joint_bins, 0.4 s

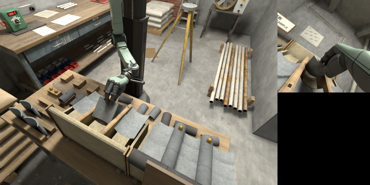R joints -54 3 88 -94 -49 93, 573 364 211, 83 8 -55, 55 3 83, 3, tips 20 44 149, 31 66 150, 8 67 150, -13 52 67. Torso joints 715. Base. Camera 905 739 788, -59 -37 -72, -56 83 3

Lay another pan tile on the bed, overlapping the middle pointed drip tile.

129 133 84 76 121 187 0 128 128 128 128 128 128 128 128 128 128 128 128 128 128 128 128
